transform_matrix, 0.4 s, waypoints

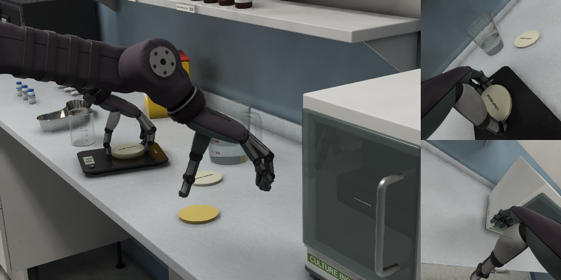R 520 -152 175, 0 0 -100, 94 -34 0, 114, tips 15 -24 137, 21 109 141, 4 109 141, -13 110 136, -28 111 118. L 670 508 34, 0 0 -100, -94 34 -1, 82, tips 15 6 140, 21 -91 141, 4 -91 141, -12 -86 136, -28 -88 121. Camera -95 -1064 622, 52 80 -31, 83 -56 -5
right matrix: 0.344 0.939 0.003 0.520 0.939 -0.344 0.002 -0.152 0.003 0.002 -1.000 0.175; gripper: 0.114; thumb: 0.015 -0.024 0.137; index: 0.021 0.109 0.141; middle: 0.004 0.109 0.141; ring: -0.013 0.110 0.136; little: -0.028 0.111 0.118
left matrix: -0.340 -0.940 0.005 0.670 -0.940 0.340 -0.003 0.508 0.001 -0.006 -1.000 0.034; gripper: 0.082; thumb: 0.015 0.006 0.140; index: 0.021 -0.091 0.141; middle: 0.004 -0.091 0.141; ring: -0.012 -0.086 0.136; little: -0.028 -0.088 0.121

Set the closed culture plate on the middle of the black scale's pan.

left matrix: -0.339 -0.941 0.006 0.670 -0.941 0.339 -0.002 0.508 -0.001 -0.006 -1.000 0.029; gripper: 0.067; thumb: 0.015 -0.009 0.141; index: 0.020 -0.080 0.140; middle: 0.004 -0.085 0.140; ring: -0.012 -0.085 0.136
